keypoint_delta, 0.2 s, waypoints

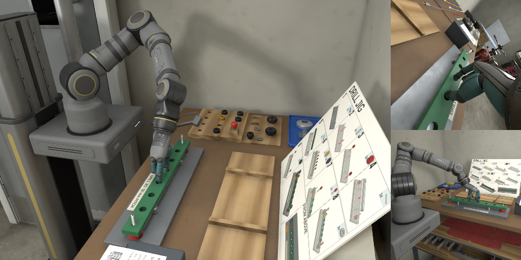R -105 482 647, -6 100 1, -31 -1 -95, 14, tips 15 20 105, 16 59 106, 4 34 54. Base. Camera 534, -2 48 88, 100 4 0

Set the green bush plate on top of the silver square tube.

R500501501496501486505501513t500507498i500492498m500500500 B500500500
